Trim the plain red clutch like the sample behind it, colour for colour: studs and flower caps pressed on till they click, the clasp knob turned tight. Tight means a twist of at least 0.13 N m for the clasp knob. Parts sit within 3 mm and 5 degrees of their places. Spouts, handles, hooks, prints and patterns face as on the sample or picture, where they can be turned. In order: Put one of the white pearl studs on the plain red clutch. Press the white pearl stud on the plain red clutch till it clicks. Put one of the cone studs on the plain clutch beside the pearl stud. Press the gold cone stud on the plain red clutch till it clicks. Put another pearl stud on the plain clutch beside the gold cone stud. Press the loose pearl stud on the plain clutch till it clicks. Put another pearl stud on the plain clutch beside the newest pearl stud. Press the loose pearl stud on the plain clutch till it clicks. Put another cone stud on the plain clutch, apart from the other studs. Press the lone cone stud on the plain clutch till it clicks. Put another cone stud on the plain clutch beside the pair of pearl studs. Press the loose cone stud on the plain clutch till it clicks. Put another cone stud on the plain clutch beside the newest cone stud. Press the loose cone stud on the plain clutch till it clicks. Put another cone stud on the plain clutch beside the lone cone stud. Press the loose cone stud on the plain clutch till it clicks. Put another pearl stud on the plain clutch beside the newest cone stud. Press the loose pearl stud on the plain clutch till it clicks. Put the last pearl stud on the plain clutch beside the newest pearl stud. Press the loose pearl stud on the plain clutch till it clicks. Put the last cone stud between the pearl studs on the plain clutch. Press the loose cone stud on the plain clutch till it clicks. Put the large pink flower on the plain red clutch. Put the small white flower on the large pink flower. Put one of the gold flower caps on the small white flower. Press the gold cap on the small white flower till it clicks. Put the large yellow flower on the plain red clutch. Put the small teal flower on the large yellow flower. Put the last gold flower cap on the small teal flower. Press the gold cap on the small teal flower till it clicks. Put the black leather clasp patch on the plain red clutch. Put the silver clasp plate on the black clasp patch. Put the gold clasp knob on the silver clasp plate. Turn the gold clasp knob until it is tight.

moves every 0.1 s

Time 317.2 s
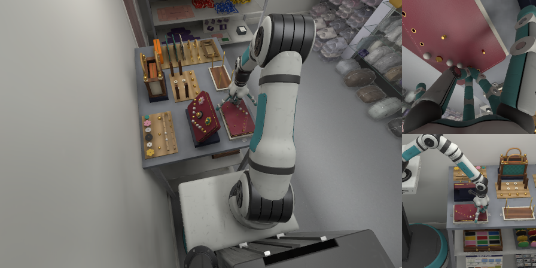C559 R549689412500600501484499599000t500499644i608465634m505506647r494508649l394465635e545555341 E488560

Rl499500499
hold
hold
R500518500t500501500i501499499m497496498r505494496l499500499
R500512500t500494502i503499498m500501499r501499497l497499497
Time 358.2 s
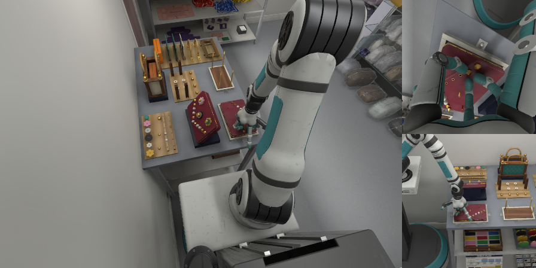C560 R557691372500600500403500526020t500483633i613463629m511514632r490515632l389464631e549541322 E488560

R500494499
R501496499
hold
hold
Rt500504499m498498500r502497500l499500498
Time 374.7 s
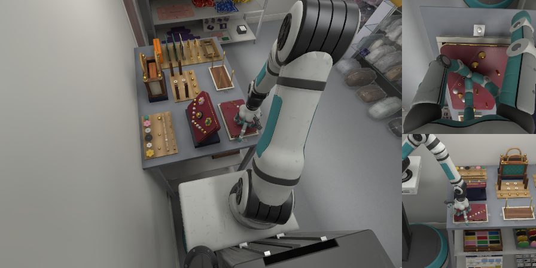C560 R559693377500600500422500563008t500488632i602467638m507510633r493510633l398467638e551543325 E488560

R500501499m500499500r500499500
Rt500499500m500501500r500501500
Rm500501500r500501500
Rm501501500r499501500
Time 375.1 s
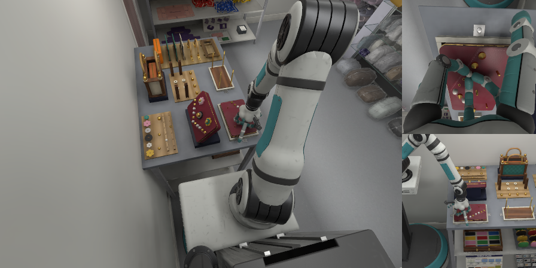C560 R559693377500600500422500563010t500487633i602467638m508511633r492511633l398467638e551543325 E488560

Rt500499500m501501500r499501500
Rt500497500m502503500r498503500
Rt500496500i501500499r498503500l499500499
Ri506498496l494498495
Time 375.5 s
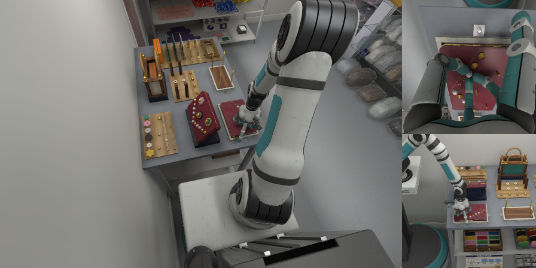C560 R559693377500600500422500563016t500485633i602467638m509513633r491513633l398467638e551543325 E488560

Rt500498500i508497494l491497493
Ri508497494l491497493
Ri505499496l494498495
Ri503499497
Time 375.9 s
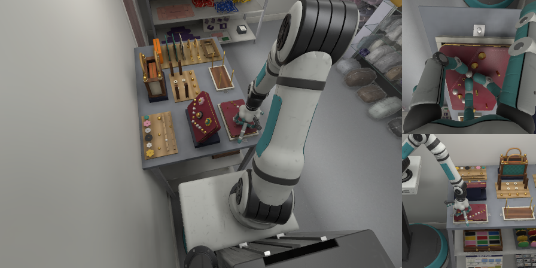C560 R559693377500600500422500563018t500483633i611464631m510514633r490514633l388464630e551543325 E488560

hold
Ri501500499
Ri503499497
R501497499
R501493499i503499497
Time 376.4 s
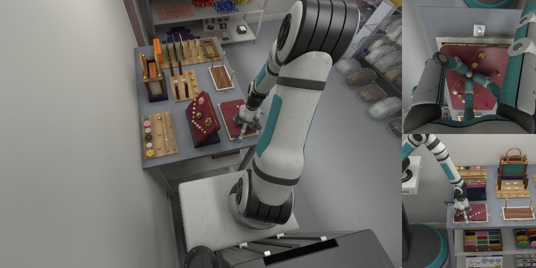C560 R559693377500600500422500563018t500483633i612464630m510514633r490514633l388464630e551543325 E488560

R500492499
R500492499
hold
hold
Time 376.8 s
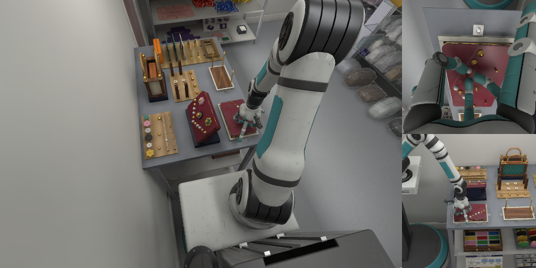C560 R559690377500600500422500563018t500483633i612464630m510514633r490514633l388464630e550542323 E488560

hold
Rt500504500i501500499m498497500r502497500
R500499499t500505500m497495500r503495500
Rt500505500
Rt500505500m496495499r504495499
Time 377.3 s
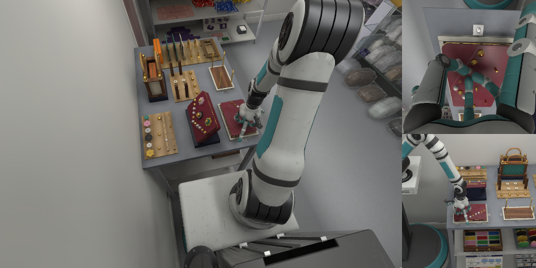C560 R559690377500600500422500563010t500487633i611464631m508510633r492510633l388464630e550542323 E488560

Rt500505500m496495499r504495499
Rt500505500m496495500r504495500
Rt500505500m495495501r505495501
Rt500503498m496498497r504497497
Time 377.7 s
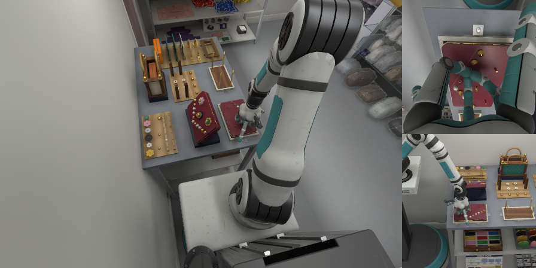C560 R559690377500600500422500563000t500493633i611464631m506505635r494506635l388464630e550542323 E488560

Rt500510491i500499500m491491490r508491490l503501503
Rt500508494i493502506m493493493r507493493l506502505
R501501499t500503498i492503507m495498497r505498497
R501504499t500502499m495498498l506502505
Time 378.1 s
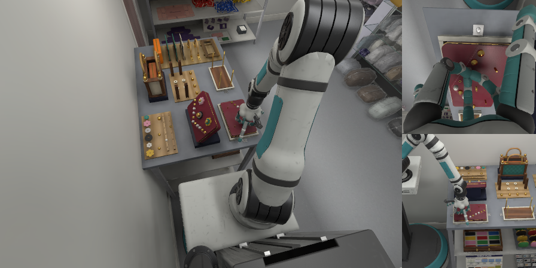C560 R559691377500600500422500563000t500494633i606465635m506504634r494504634l393465634e550542323 E488560

R500507499i498501501m495499497r504498497l506502505
R500509499i501499499m495499498
R501512498l502500501
R501514498t500504498i501500499m495498498r505498498l497499497
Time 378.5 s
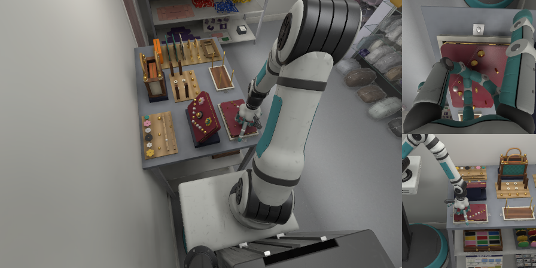C560 R559692378500600501422499563000t500494632i604466637m507504632r494504632l398467639e551542325 E488560

R501517498i502500498
R501519498r505498499
R501520498m494498500
Rl499499499
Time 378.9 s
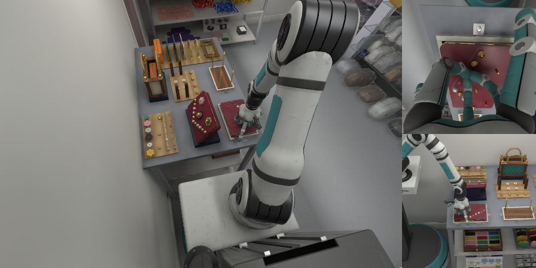C559 R559692379500600502422499563000t500494630i606466635m507504630r494504630l394466635e551543327 E488560

Ri501499499l499499499
R501519498498500500500
hold
hold
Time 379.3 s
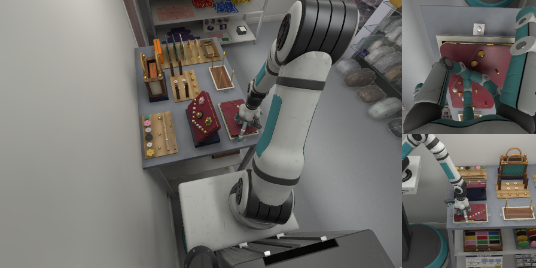C559 R559692379500600501422500563000t500494630i607465634m507504630r494504630l394465634e551543327 E488560

R501512498t500502501i501500499m495498501r504499501l499500499
R501505498t500496502i503499498m499503502r501504502l497499498
R501498498t500490502i505498496m503509502r497509502l495499496
R501489498t500496503i505499496m500504502r500504502l495499496
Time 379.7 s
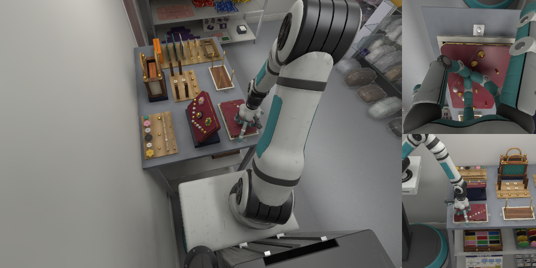C560 R559691377500600500422500563008t500488632i611464631m508508632r493509632l390464632e550542324 E488560

R498477498t500496501i503499497m501505501r499505501
R493468497t500495500m502505500r497505500l498499498
R483462495t500495500
R474459494
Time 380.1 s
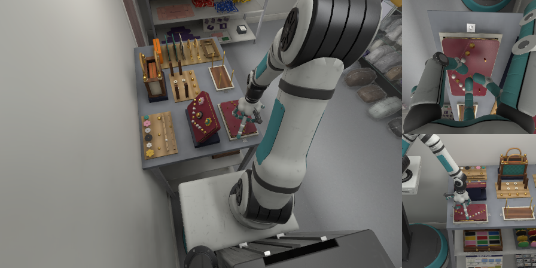C560 R554677376500600500422500563017t500483632i613463629m510513632r490514632l388463629e547536315 E488560

R466461493
R462464492
R458469490
R456472490
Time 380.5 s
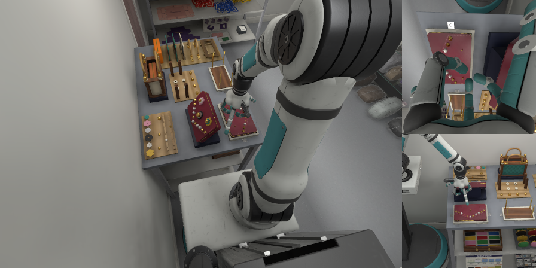C560 R537663373501600500422500563019t500483633i613463629m510514632r490514632l387463629e541530301 E488560

R454475489
R453478489
R452483488
R450486488
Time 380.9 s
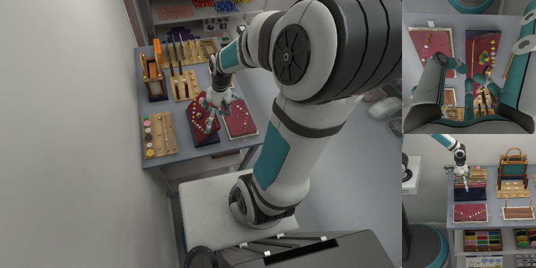C560 R517654368501600500422501563019t500483633i613463629m510514632r490514632l387463629e537527292 E488560

R449490488
R449493489
R449499489
R449504488
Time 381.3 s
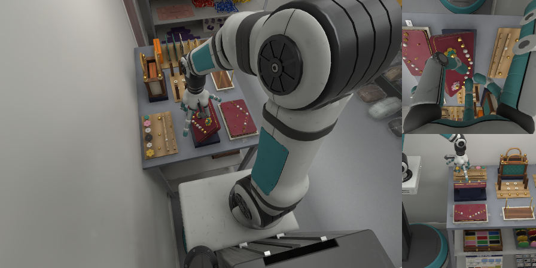C560 R494652363501600500422501563019t500483633i613463629m510514632r490514632l387463629e532527291 E488560

R450510489
R451515489
R454522490
R458528491
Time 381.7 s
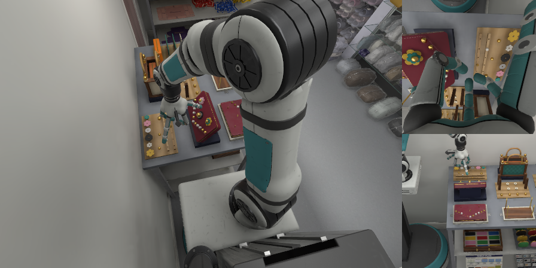C560 R474660359501600500422501563019t500483633i613463629m510514632r490514632l387463629e523530297 E488560

R463535493
R468541494
R475546495
R481547496
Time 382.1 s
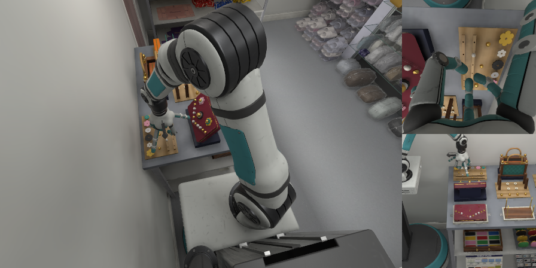C560 R461678356501600500422501563019t500483633i613463629m510514632r490514632l387463629e510538306 E488560

R489543497
R494536498
R498525499
R500515499
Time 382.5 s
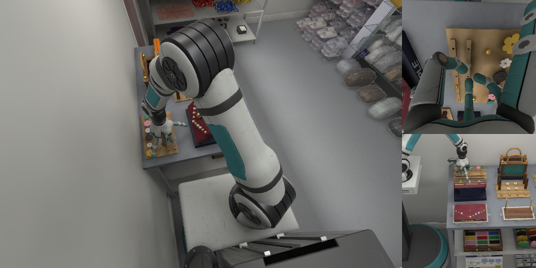C560 R458692356500600500422501563019t500483633i613463629m510514632r490514632l387463629e501546313 E488560

R501507499
R502503499
hold
hold
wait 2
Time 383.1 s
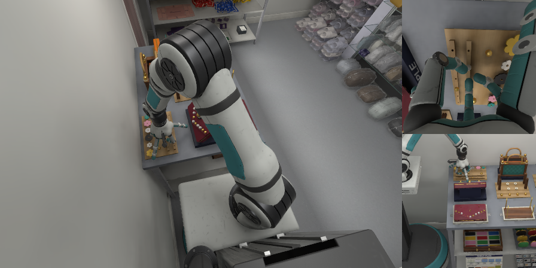C560 R458693356500600500422500563019t500483633i613463629m510514632r490514632l387463629e500547314 E488560

hold
R502499500
hold
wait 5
R501504500
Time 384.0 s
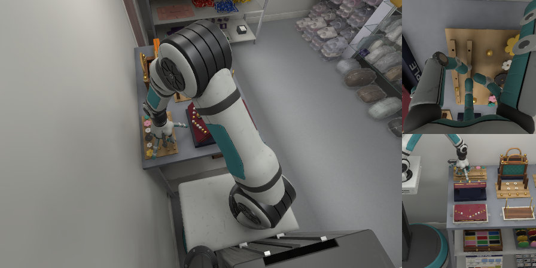C560 R458693356500600500422500563019t500483633i613463629m510514632r490514632l387463629e500547314 E488560

R501509500
R501511500
R501510499
R501507499
